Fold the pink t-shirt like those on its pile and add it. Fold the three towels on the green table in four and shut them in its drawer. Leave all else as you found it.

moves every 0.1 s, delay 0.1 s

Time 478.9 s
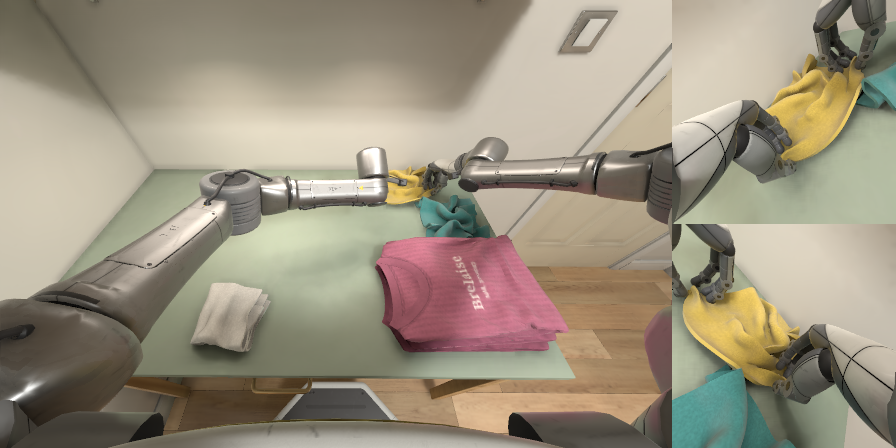C548 R579631411499600504462496593012t517538634i525570635m507562635r489554631e619543312 L530631405501600504472504404019t516467635i525430635m507433636r489446632e446571332 E500549

R500503498t501504500i500501500m500495500r500498500 L499503499t501494500
Rt501505500m500494500
Rt501506500m500494500 Lt501496500
Rt501507500i500502501m500493499 Lt501494500
Rt501504499i500501501m499496498r500507500 Lm500499500
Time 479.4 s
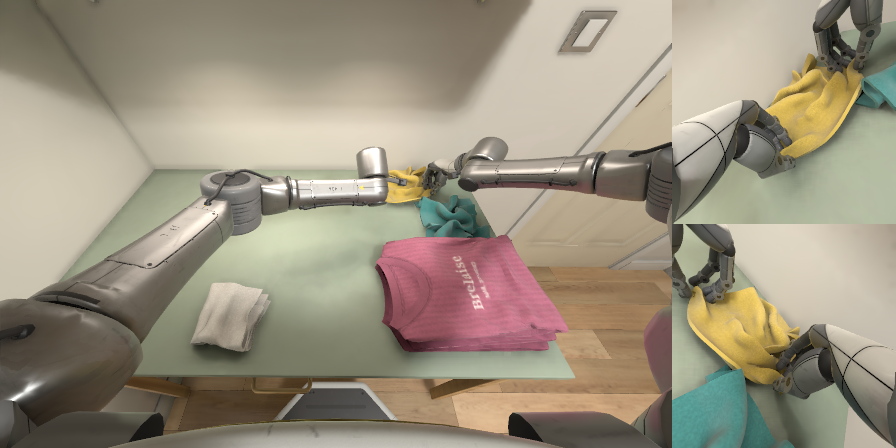C548 R580630412499600504462496593008t517541636i525570635m507559637r489551631e619543312 L530631405501600504472504404015t516462635i525429635m507432635r489448631e446571332 E500549

Rt502518494i499493499m499491496r500506500 Lt501493499
Rt504532486i498485495m499487493r500504500 Lt501491499
Rt505539480i498480493m499484492
Rt505537481i498485494 Lt501492499
Rt505536481 Lt502488496i499504499m500501500r500487500
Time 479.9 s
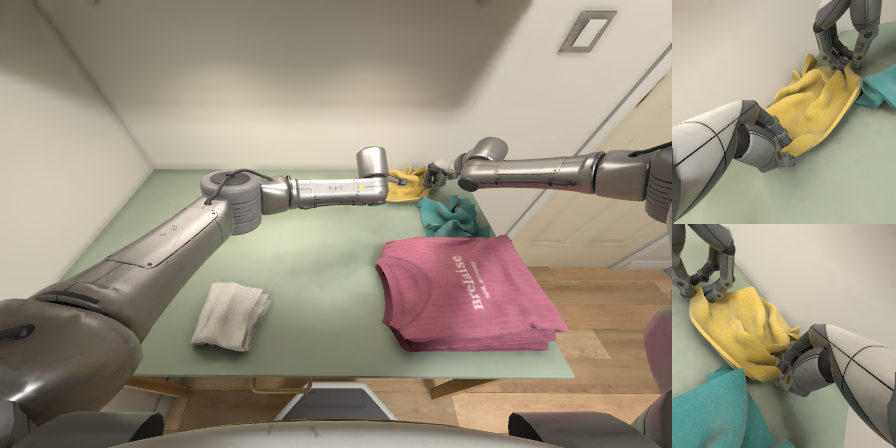C548 R580631412499600503462497593000t518545635i524563633m508559637r489556631e619543312 L530631405501600503472503404011t517457636i525429635m507431635r489448631e446571332 E500549

Rt505536481 Lt503476490i499511497m500506498
R498502498t505536481 Lt504466483i498518494m499509497
R499497498t505536481 L499497499t504469483i498519494m499509497
R499491498500500500500t505536481 L499492498500500501500t504470483
R499483498502500499500t505536481 L499484499501500501500t503471484i498517494
